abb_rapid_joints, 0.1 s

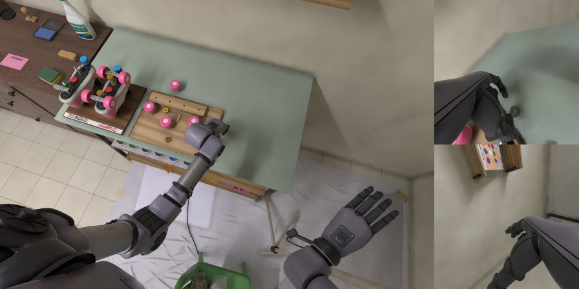R joints -26 0 136 123 21 -151, 444 -256 299, 75 -49 -44, 58 16 80, 96, tips 15 -12 123, 26 105 124, 5 106 125, -16 106 122, -40 102 103. L joints 5 -7 83 -6 -51 -1, 510 218 27, 0 0 -100, -100 2 0, 19, tips 15 -23 108, 23 -70 110, 5 -43 74, -11 -40 66, -27 -38 59. Torso joints 602. Base. Head 33 69. Camera 207 30 869, 30 20 -93, 54 -84 0
T_ROB_R: MoveAbsJ [-26.4,0.3,136.0,123.3,20.9,-151.0], vmax, fine, tool0;
T_ROB_R: g_MoveTo 96.0;
T_ROB_R: Set_thumb [15.0,-12.0,123.1];
T_ROB_R: Set_index [25.9,105.4,124.4];
T_ROB_R: Set_middle [5.0,106.2,125.3];
T_ROB_R: Set_ring [-16.1,106.2,121.7];
T_ROB_R: Set_little [-39.7,102.0,103.2];
T_ROB_L: MoveAbsJ [4.7,-6.8,82.9,-6.1,-50.7,-0.7], vmax, fine, tool0;
T_ROB_L: g_MoveTo 19.2;
T_ROB_L: Set_thumb [15.2,-22.5,108.0];
T_ROB_L: Set_index [23.0,-70.0,109.9];
T_ROB_L: Set_middle [5.0,-43.3,74.4];
T_ROB_L: Set_ring [-11.3,-40.0,66.2];
T_ROB_L: Set_little [-27.0,-37.5,59.4];
Set_torso [601.6];
Set_base [0.0,0.0,0.0];
Set_head [32.9,68.8];

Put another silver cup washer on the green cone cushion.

T_ROB_R: MoveAbsJ [-26.4,0.4,136.0,123.4,20.9,-151.0], vmax, fine, tool0;
T_ROB_R: Set_ring [-16.1,106.2,121.8];
T_ROB_L: MoveAbsJ [4.7,-7.0,82.2,-7.2,-50.1,0.7], vmax, fine, tool0;
T_ROB_L: g_MoveTo 19.7;
T_ROB_L: Set_thumb [15.2,-22.0,108.6];
T_ROB_L: Set_middle [5.0,-43.6,74.8];
T_ROB_L: Set_ring [-11.7,-40.0,66.4];
T_ROB_L: Set_little [-26.6,-37.5,59.2];
Set_head [32.8,68.8];
